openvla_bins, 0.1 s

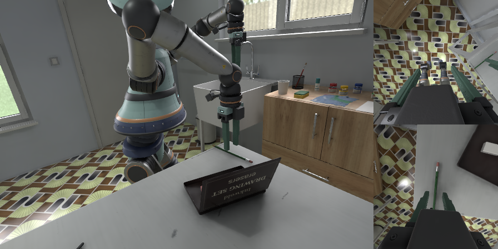R 149 65 719, 9 92 38, -77 31 -55, 34. L 210 -246 923, 10 92 38, -2 38 -93, 80. Camera 384, -9 -92 -38

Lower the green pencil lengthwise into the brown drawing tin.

129 134 130 128 128 128 110 128 128 128 128 128 128 255
